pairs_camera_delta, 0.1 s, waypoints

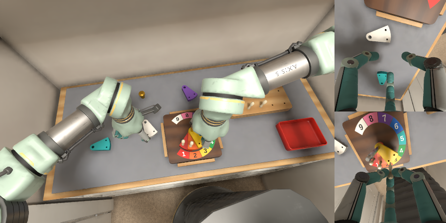R 116 73 538, 6 43 90, 78 54 -31, 7, tips 0 -11 146, 11 6 145, -9 5 146. L -109 71 600, 5 43 90, 77 55 -31, 55, tips 0 36 146, 31 -18 146, -31 -18 146. Base. Camera 683, -5 -43 -90

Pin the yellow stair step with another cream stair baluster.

R: position x=-3 y=+13 z=+13 rotation rx=-0.2 ry=-0.3 rz=-0.2 grip=-7 thumb thumb_x=+0 thumb_y=+11 thumb_z=-6 index index_x=-14 index_y=-8 index_z=-9 middle middle_x=+13 middle_y=-8 middle_z=-9 | L: position x=+0 y=+0 z=+0 grip=+1 thumb thumb_x=+0 thumb_y=-1 thumb_z=+0 index index_x=+0 index_y=+0 index_z=+0 middle middle_x=+1 middle_y=+0 middle_z=+0 | base forward=+0 left=+0 turn_left=+0.0
